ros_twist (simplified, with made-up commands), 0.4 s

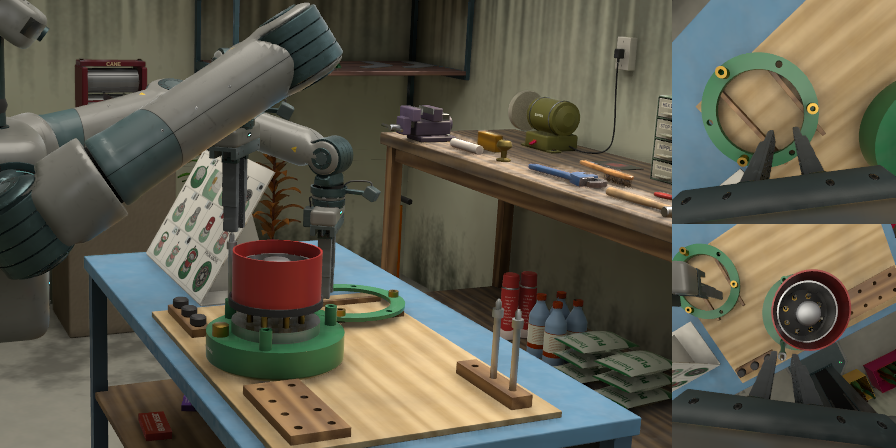R 466 87 232, 0 0 -100, -61 -80 0, 25. L 694 210 61, 0 0 -100, -53 -85 0, 33. Base. Camera -115 -1632 646, 40 89 -22, 92 -40 4

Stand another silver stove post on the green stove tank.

right_twist: {linear: {x: 0.125, y: -0.123, z: 0.116}, angular: {x: 0.00, y: 0.00, z: -0.05}}
right_gripper: {position: 0.025}
left_twist: {linear: {x: -0.001, y: 0.000, z: 0.001}, angular: {x: 0.00, y: 0.00, z: 0.00}}
left_gripper: {position: 0.033}
cmd_vel: {linear: {x: 0.000, y: 0.000}, angular: {z: 0.000}}
